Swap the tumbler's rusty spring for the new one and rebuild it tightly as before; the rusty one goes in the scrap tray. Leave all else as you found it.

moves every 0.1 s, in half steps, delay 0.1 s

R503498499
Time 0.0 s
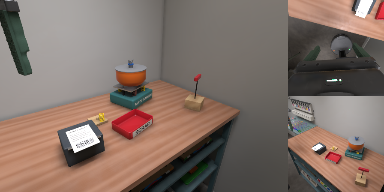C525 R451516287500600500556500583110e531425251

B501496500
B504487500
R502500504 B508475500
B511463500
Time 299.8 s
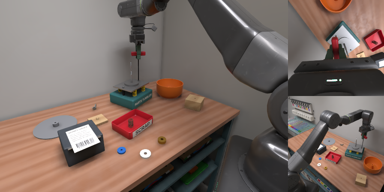C525 R492543466500600500525500403016e526470380

R501500498500502500500
R501500498500490500500
R502496497500480500500
R502476497502484501500
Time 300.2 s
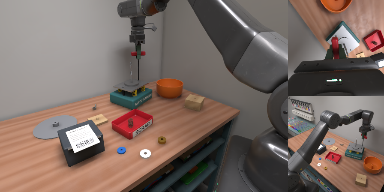C525 R492543466500600500527500404016e526470381

R506454494502492501500
R530448485500490500500
R557460473498484499500
R578472464500482500500
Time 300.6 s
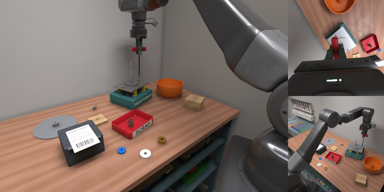C525 R496535464500600500539500408016e531462377

R590486459500480500500
R595494458500478500500
R594500457500476500500
R594504457501476498500
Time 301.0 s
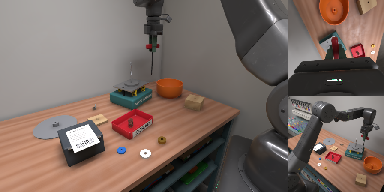C525 R513533457499600500551501414016e540451370

R594508457499478497500
R594512457498478499500
R593516459500478500500
R593520459501478498500
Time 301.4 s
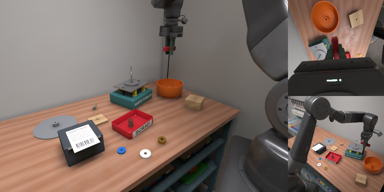C525 R537535446499600500567500426016e553441361

R591526458501478498500
R587536460500478500500
R581546463500478500500
R560552472500482500500
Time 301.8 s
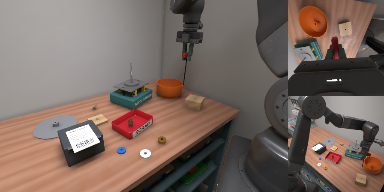C525 R554541439499600500578501437016e559437358

R538552482499486497500
R517532491499490497500
R505510496
hold
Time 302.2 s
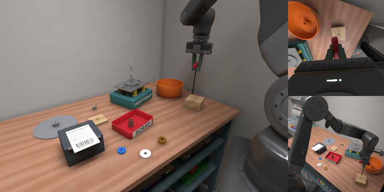C525 R564552435500600500584500446016e562438360

hold
R514510492
R527522485
R520526489
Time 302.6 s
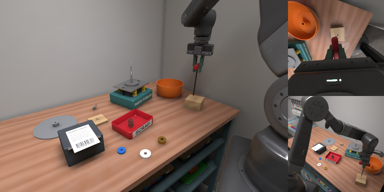C525 R567555434500600500585500447016e563439361

R506522494
R499512497
R499502497
hold
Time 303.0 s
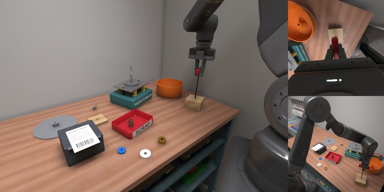C525 R568558433500600500585500447016e563440362

hold
R501522498
R501542498
R499544497
R499532497502500501500
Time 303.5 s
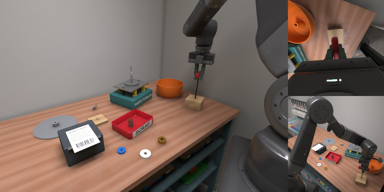C525 R568565433500600500584500446016e563442366

R499516497
hold
hold
R501500498500500500528
hold
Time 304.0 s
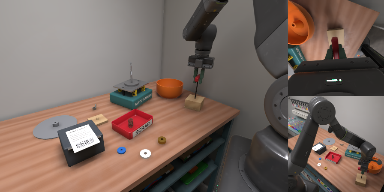C525 R568567433500600500584500447016e563443367

hold
hold
R499498497
hold
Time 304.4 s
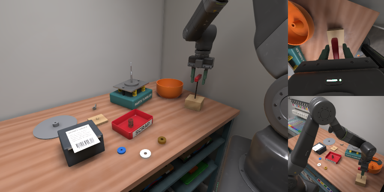C525 R568567433500600500584500446044e563443368

hold
hold
hold
hold
hold
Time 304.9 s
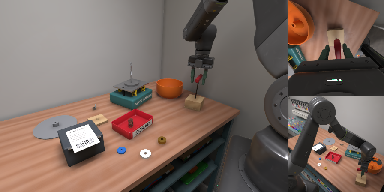C525 R568567433500600500584500446044e563443368

R499470497
R499442497500500500510
R497428501500498500500
R494430510500494500500
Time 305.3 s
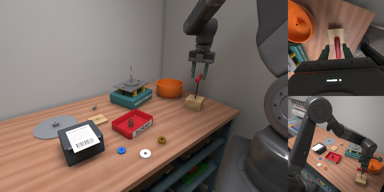C525 R567559433500600500585500447044e563441364

R478444531500484500500
R460464553500474500500
R452494567500468500500
R450520571500466500500
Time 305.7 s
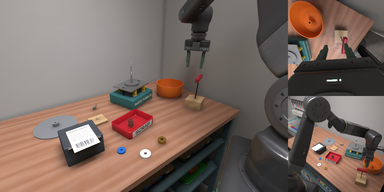C525 R560549444500600500593500463054e560442365

R449536570500466500500
R451542566502466501500
R454550564502466501500
R456556560502466501500
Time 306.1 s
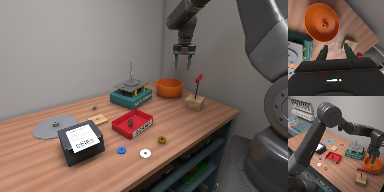C525 R549559460500600499599500488054e554455379

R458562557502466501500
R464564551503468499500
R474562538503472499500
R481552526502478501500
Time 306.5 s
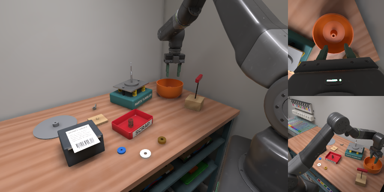C525 R541574471500600500599500513054e548470390

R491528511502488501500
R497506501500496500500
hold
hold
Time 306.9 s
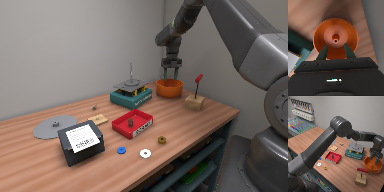C525 R540577473500600500598500519054e547473392

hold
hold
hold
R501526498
